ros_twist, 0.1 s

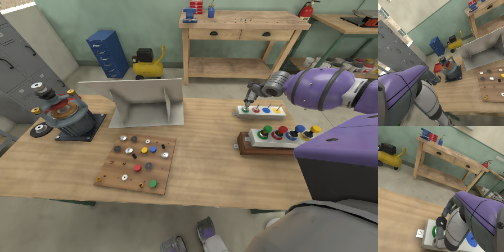R 485 -517 104, 11 12 -99, 75 -66 0, 14, tips 17 26 107, 17 67 108, 6 44 67, -10 41 60. L 339 382 429, 0 0 -100, -100 0 0, 96, tips 15 12 123, 21 -106 124, 4 -106 125, -12 -107 122. Base. Head -24 53. Camera 145 -30 567, 55 -25 -80, -41 -91 0

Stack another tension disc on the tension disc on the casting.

right_twist: {linear: {x: 0.001, y: -0.025, z: -0.055}, angular: {x: 0.00, y: 0.00, z: 0.00}}
right_gripper: {position: 0.011}
right_thumb: {thumb_x: 0.000, thumb_y: 0.000, thumb_z: 0.000}
right_index: {index_x: 0.000, index_y: 0.000, index_z: 0.000}
right_middle: {middle_x: 0.000, middle_y: 0.000, middle_z: 0.000}
right_ring: {ring_x: 0.000, ring_y: 0.000, ring_z: 0.000}
left_twist: {linear: {x: 0.000, y: 0.000, z: 0.000}, angular: {x: 0.00, y: 0.00, z: 0.00}}
left_gripper: {position: 0.096}
left_thumb: {thumb_x: 0.000, thumb_y: 0.000, thumb_z: 0.000}
left_index: {index_x: 0.000, index_y: 0.000, index_z: 0.000}
left_middle: {middle_x: 0.000, middle_y: 0.000, middle_z: 0.000}
left_ring: {ring_x: 0.000, ring_y: 0.000, ring_z: 0.000}
cmd_vel: {linear: {x: 0.000, y: 0.000}, angular: {z: 0.00}}
head: {pan: 0.00, tilt: 0.00}
